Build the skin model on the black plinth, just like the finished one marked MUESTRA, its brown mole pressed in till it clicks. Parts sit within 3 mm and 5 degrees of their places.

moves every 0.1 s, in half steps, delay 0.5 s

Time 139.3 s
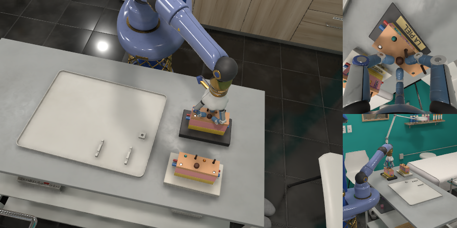C556 R554722396502600499600498507029t500477633i519511632m480511633e504649461

R444432511480516511500
R434444512477518513500i503502500
R423456514474520513500
R419466515471520513500
R414476517471520513500
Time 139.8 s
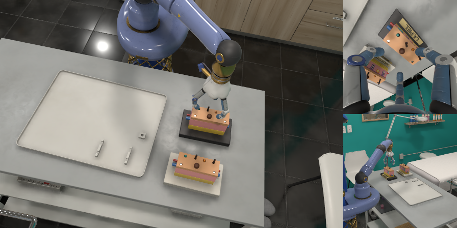C556 R551706396500600495600501504082t500451647i543524646m457525646e503642466

R413484515473518512500
R413490515471518510500
R412496516470518509500
R412500516470518509500
R410500515469518507500
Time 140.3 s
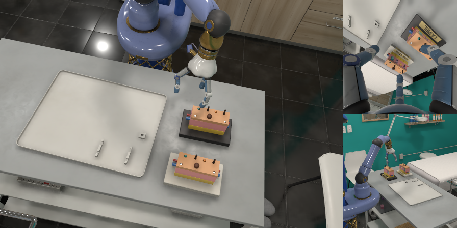C556 R532693399487596474599510486099t500442647i550529647m450529646e495624482

R413502515470516506500
R414502517470514506500
R416502515474512505500
R420504514480510502500
R429504511487508501500
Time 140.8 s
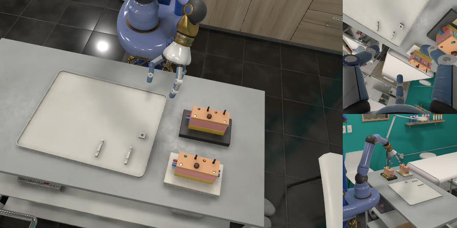C556 R509690403472583452593512467099t500442647i550529647m450529646e491613502

R440504509491504503500
R452504507
R464504506499502501500
R479504503
hold
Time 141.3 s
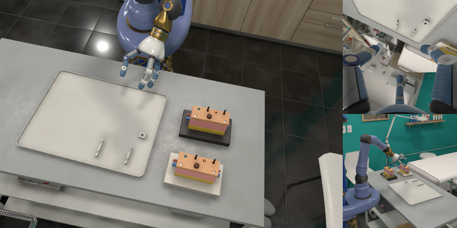C556 R486690407463568437588506453099t500442647i550529647m450529646e490609515

hold
R500500500
hold
hold
hold
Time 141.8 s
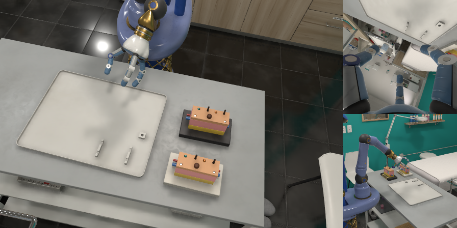C556 R474692409460565436587505451099t500442647i550529647m450529646e488608518

hold
hold
hold
hold
hold
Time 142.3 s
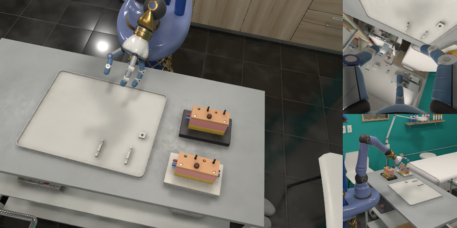C556 R474692409460565436587505451099t500442647i550529647m450529646e488608517

hold
hold
hold
hold
hold
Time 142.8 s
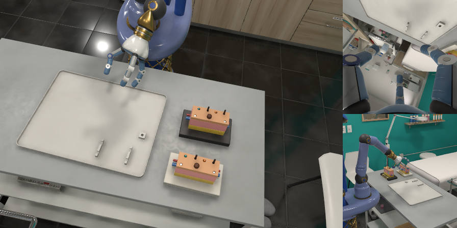C556 R474692409460565436587505451099t500442647i550529647m450529646e488608517

done
